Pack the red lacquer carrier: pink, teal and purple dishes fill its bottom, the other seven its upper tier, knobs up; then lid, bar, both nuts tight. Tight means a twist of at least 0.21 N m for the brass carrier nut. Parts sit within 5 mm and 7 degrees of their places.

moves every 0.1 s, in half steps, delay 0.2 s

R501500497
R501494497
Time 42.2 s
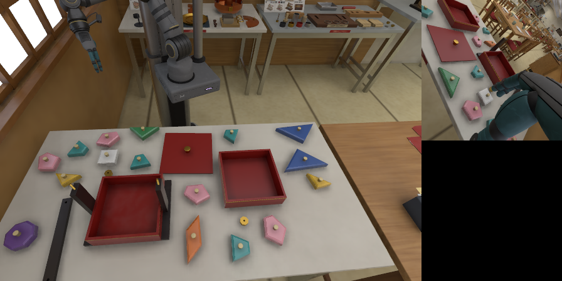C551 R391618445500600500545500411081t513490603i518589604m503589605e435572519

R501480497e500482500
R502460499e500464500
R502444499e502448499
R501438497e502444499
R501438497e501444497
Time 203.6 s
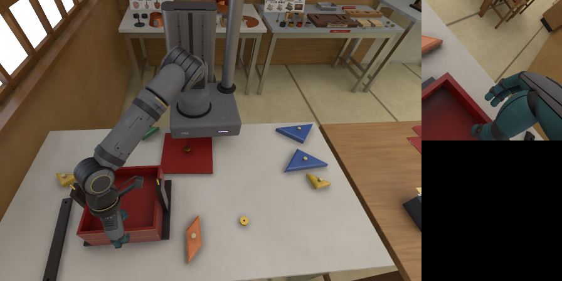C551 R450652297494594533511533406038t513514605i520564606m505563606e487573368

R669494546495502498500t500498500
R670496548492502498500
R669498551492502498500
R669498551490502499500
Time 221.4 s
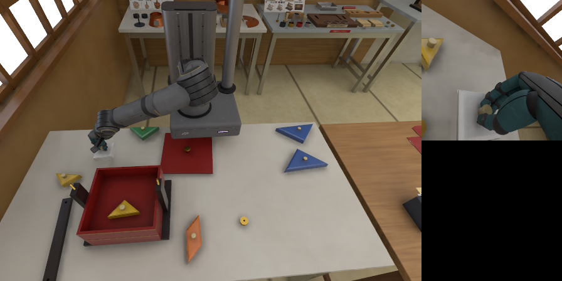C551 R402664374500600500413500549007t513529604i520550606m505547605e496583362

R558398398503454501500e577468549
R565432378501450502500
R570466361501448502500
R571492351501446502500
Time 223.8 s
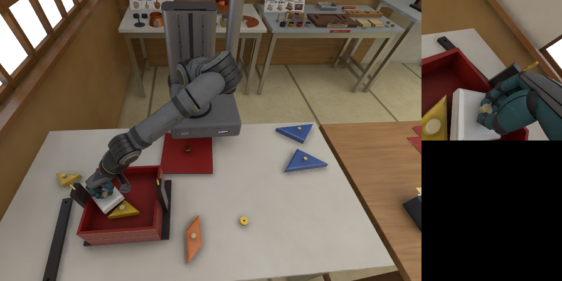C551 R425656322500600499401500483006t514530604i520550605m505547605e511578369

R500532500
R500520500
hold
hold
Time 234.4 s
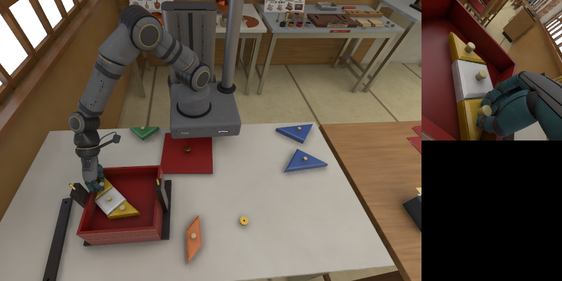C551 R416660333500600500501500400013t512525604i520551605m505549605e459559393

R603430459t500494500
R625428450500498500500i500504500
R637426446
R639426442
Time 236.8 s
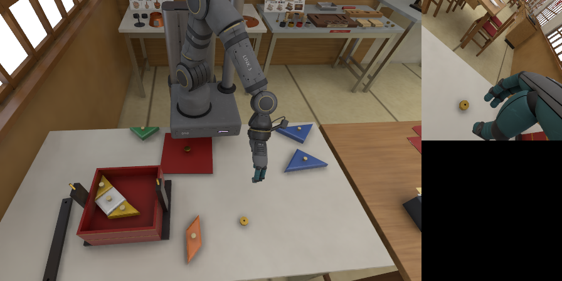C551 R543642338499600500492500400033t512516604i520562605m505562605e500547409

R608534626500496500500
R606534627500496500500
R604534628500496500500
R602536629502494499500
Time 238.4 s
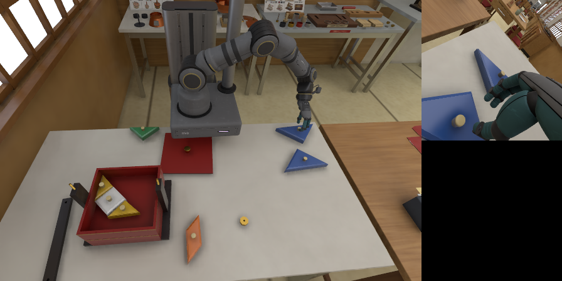C551 R611671418499600500502500400033t512516604i520562605m505562605e547581423

hold
hold
hold
hold
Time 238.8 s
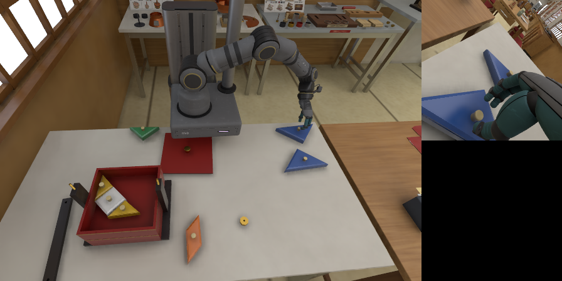C551 R613672420500600500503500400033t512516604i520562605m505562605e548583424

hold
hold
R498496496
hold
hold
R496498497
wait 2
R495518496t500504500i500497500m500497500
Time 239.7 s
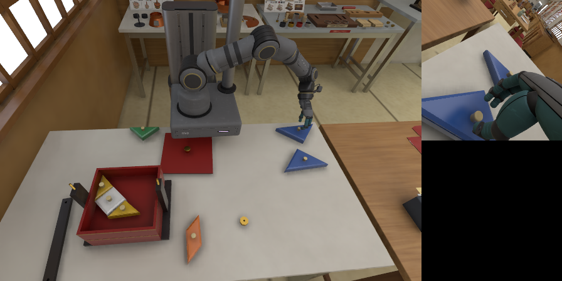C551 R613672420500600500503500400033t512516604i520562605m505562605e548582424

R493534495t500506500i500495500m500495500
R493540495i500495500m500495500
R495532496t500505500i500494500m500495500
R496520497t500504500i500494500m500495500
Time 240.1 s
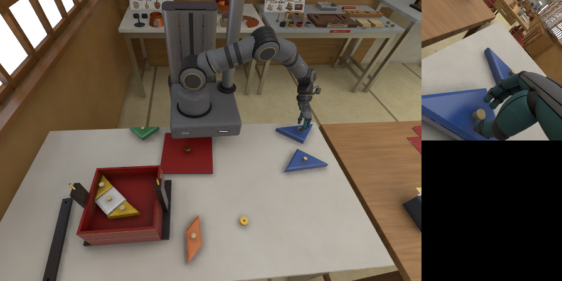C551 R613676420500600500503500400024t512521604i520558605m505558605e548584424

Rt500504500i500494500m500495500
R499502498t500504500i500494500m500495500
Rt500504500i500494500m500494500
Rt500504500i500494500m500494500
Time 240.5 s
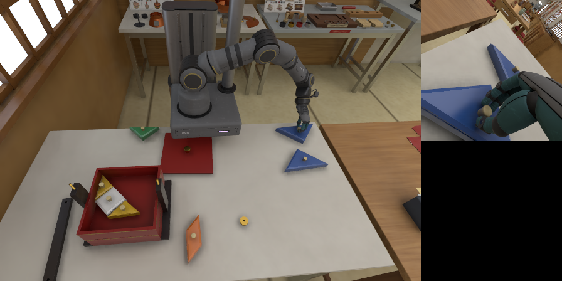C551 R612679420500600500503500400013t513526604i520551606m505552606e549585424

Rt500501500i499498500m500499500
Rt501505498i499497498m500498498
Rt501509497i499496498m500497498
Rt501511496i499494497m500495497
Rt501510497
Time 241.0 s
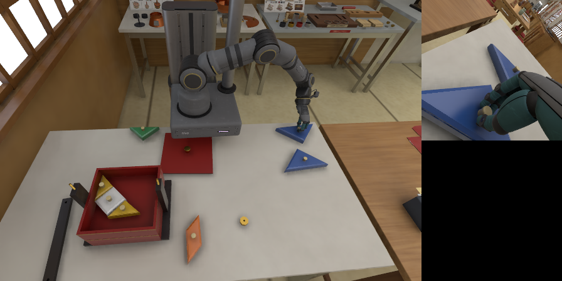C551 R613679420500600500503500400010t513527605i520549606m505550606e549586424

Rt501510497
hold
R499494498
R499492498
R497478499
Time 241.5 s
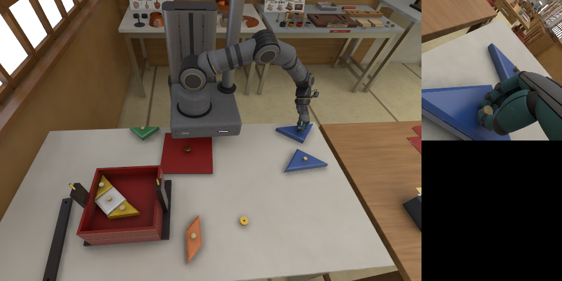C551 R613679420500600500503500400007t513529604i520547605m506549605e549586424

R497458499
R490444490
R475442471
R453446444500502500500
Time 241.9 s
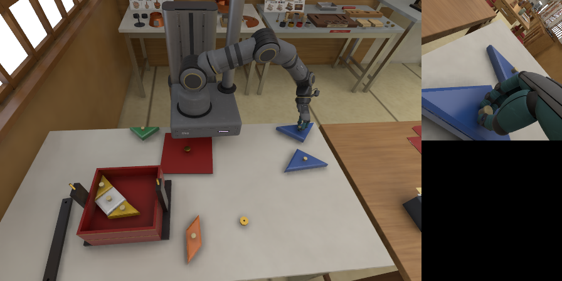C551 R612675420500600500503500400007t513529604i520548605m506549605e548582424

R428450414500504500500
R407454393500506500500
R395456380500508500500
R389456376501508502500
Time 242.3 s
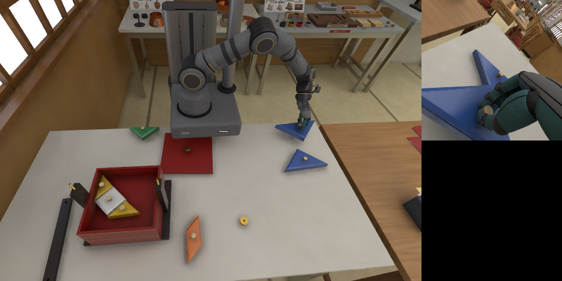C551 R605667410500600500502500400007t513529604i520548605m506549605e540570418

R387456373499508503500
R384456372499508503500
R387456373498508501500
R387456373498508501500
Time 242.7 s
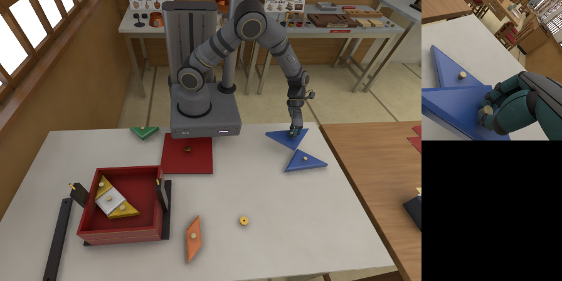C551 R587660390500600500498500400007t513529604i520548605m506549605e526558412

R387458373498508501500
R387458373
R387460373500506500500
R387460373500506500500
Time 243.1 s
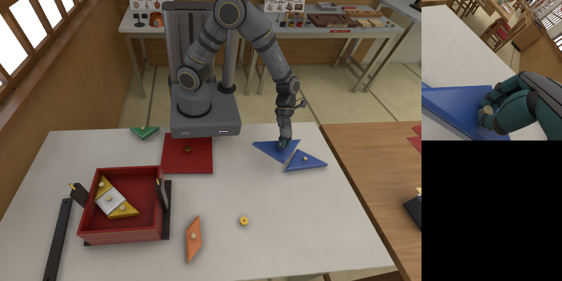C551 R571654372500600499494499400007t513529604i520548605m506549605e515552411

R387462373498508501500
R387460373498508501500
R388456375498508501500
R385450378498508501500
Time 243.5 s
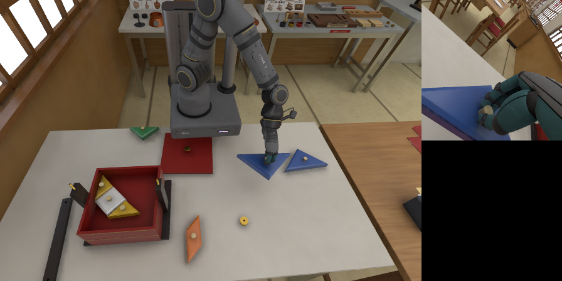C551 R553648351500600500491500400007t513529604i520548605m506549605e504548410

R384446381498508501500
R380442386
R375438393498504501500
R369436403
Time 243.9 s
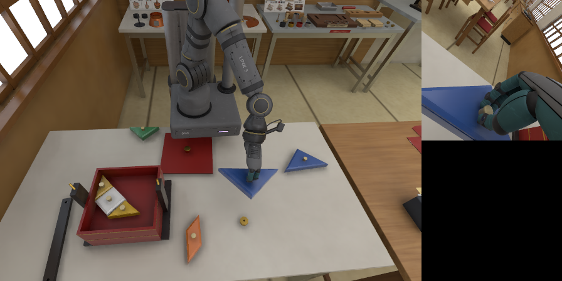C551 R532639328500600499486499401007t513529604i521548605m506549605e497547408

R361438412497498499500
R352440426498494501500
R345444442496488502500
R339450461496484502500
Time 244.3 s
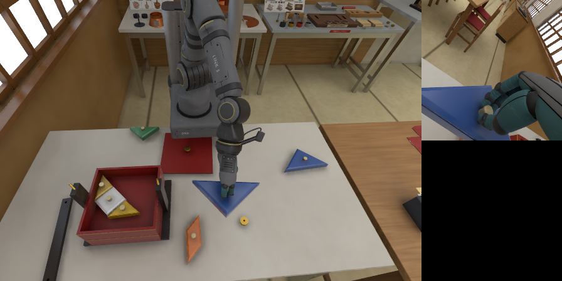C551 R510630313500600499485499401007t513529604i521548605m506549605e493547407

R335454479496480502500
R333458498498478501500
R333462516498476501500
R336472538498476501500
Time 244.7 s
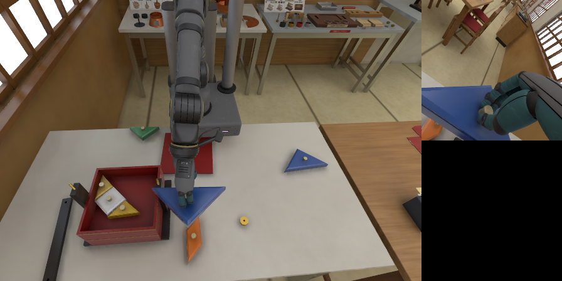C551 R488623306500600498492498400007t513529604i521548605m506549605e489547406

R342484557497478499500
R353508574
R370540587498494501500
R396572593498504501500
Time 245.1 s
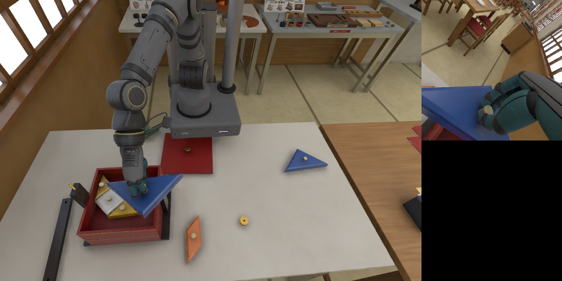C551 R461618311500600498504498400007t513529604i521548605m506549605e484547407

R423600592501514502500
R446608584501518502500
R466604571501518502500
R478588555501516502500
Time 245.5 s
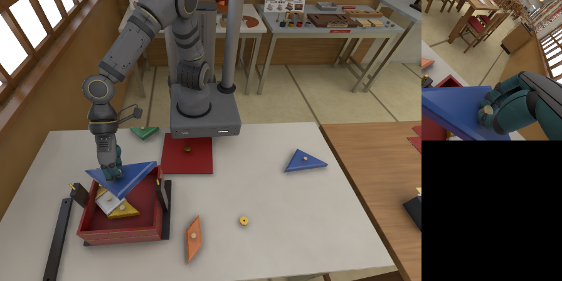C551 R441630328500600496503496400007t513529604i520547605m506549605e480547408

R485566540500512500500
R489542526502508499500
R493522513
hold
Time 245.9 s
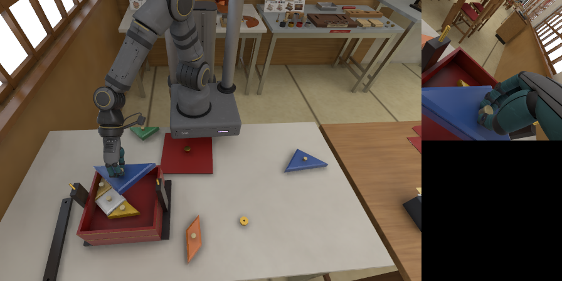C551 R437644337500600496494496400007t513529604i520547605m506549605e478548406

hold
hold
hold
hold
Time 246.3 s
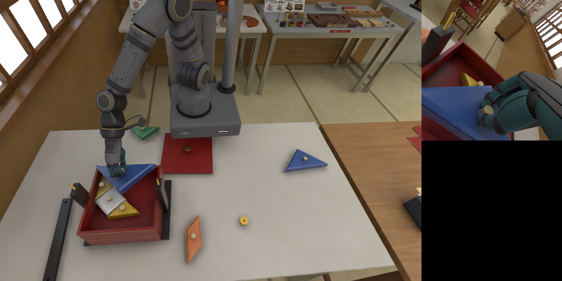C551 R436646338500600497493497400007t513529604i520547605m506549605e477548406

R502498499
hold
R502500499
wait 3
R502512499503496501500
R502526499507494501500
R501536502
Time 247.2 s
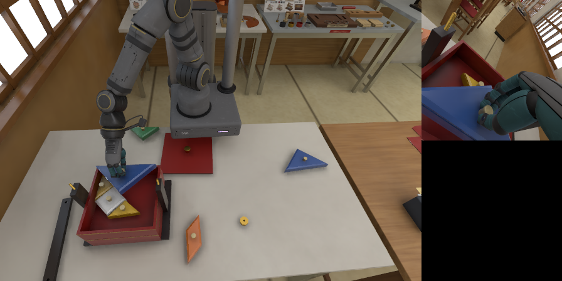C551 R436646338500600497493497400007t513529604i520547605m506549605e477548405

R499538507
R499536510
R499536507t501510497i499496499m499496499
R499538503
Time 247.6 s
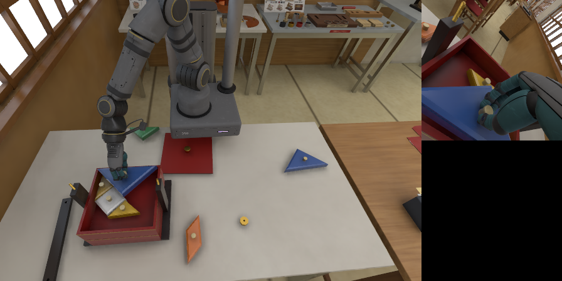C551 R436652338500600500496500400007t513529604i520547605m506549605e475550402

R500540500
R500536500
R500530500
R500520500
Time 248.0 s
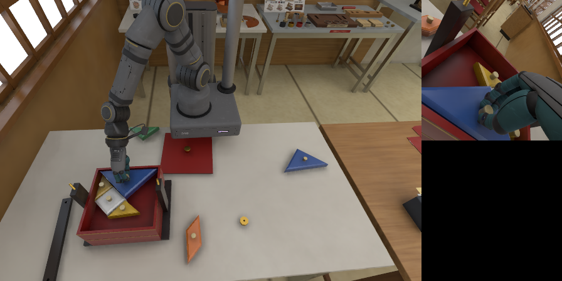C551 R436659339500600500496500400006t513530604i521548605m505549605e472552398

hold
hold
hold
hold
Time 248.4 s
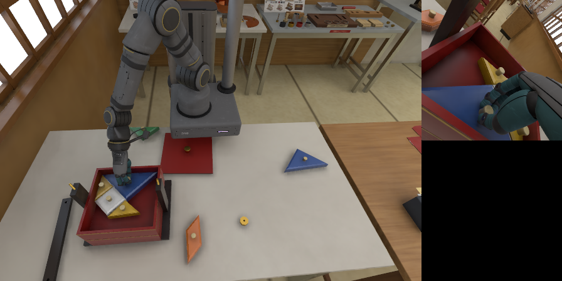C551 R436662339500600500495500400006t513529604i521548605m505549605e471553396

R499502498t500505498i499498499m500498499
R499502498500502500500t500499500i500500501m500499500
R499500498500504500500i500501500m500501500
R500496500t500499500i500502500m500502500
R502478499t500499500i500503500m500503500
R506456494t500498500i500503500m500503500
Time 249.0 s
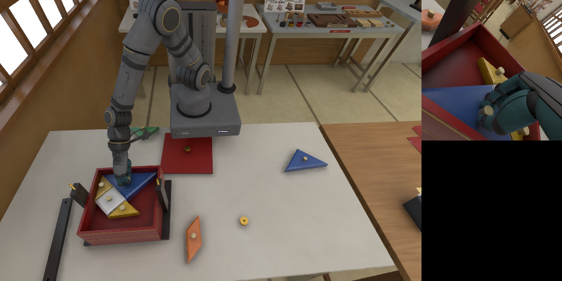C551 R436662339500600500494500400009t513527604i521549606m505550605e471553396

R521432477500496500500t500491500i500511500m500510500
R539420456500492500500t500489500i500512500m500511500
R562408434500490500500t500492500m501508500
R577400419500492500500
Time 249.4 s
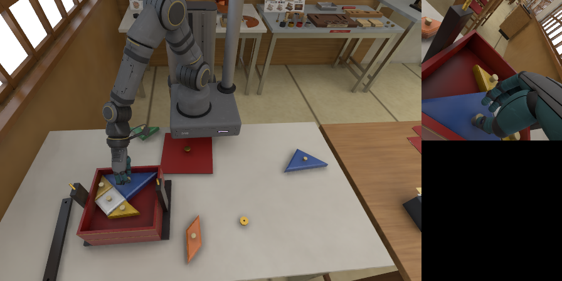C551 R439653336500600500496500400026t512520604i521559606m505559605e476550401

R591398411i499501500
R600402408500502500500
R610410410500510500500
R620422416499516498500
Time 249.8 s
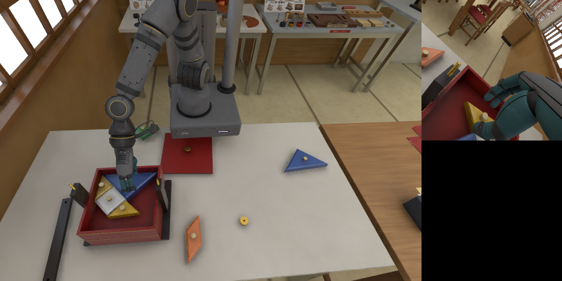C551 R451639324500600500500500400033t512517604i520563606m505562605e481548405

R635444430499524498500
R648468449499528498500
R654500477499530498500
R652528503497530499500
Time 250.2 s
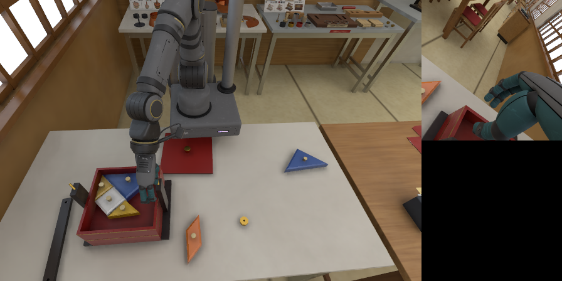C551 R474627311500600501488501401033t512516604i520563606m506562605e488547406

R649550530498528501500
R644558546498526501500
R641558562497524499500
R639554570499522498500
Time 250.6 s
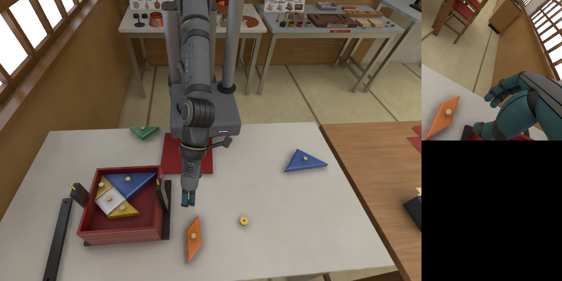C551 R499633314499600501473501404033t512516604i520562606m506562605e493547406

R638548577499522498500
R638544582500522500500
R637544582500520500500
R637544582499520498500
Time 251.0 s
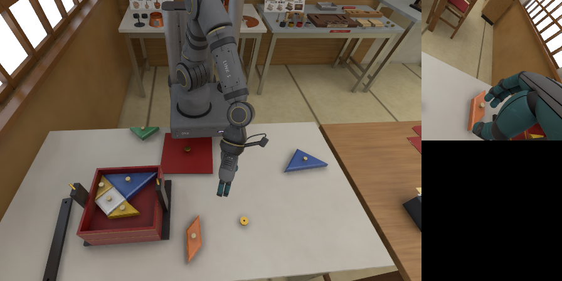C551 R523641326500600500461500408033t512516604i520562606m506562605e500548406

R636546581499520498500
R636550581500522500500
R636550581502522499500
R637552582502520499500
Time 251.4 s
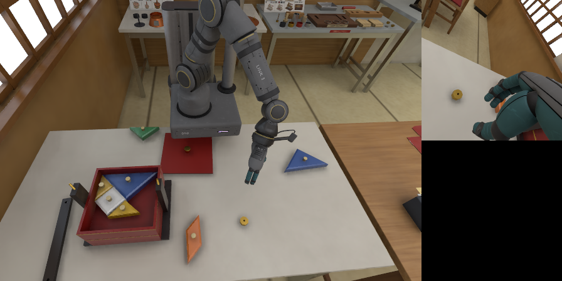C551 R545649339500600499451499413033t512516604i520562606m506562605e511552404

R635550583502520499500
R635550583500520500500
R635548583500520500500
R635550583501520497500
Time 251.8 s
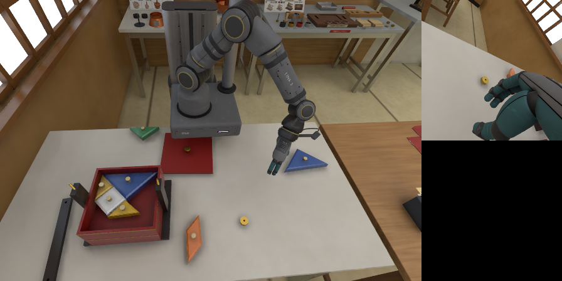C551 R565656351499600500442500419033t512516604i520562606m506562605e523558402

R635550583501520497500
R631550581501520497500
R620546573501518497500
R603540562499516498500
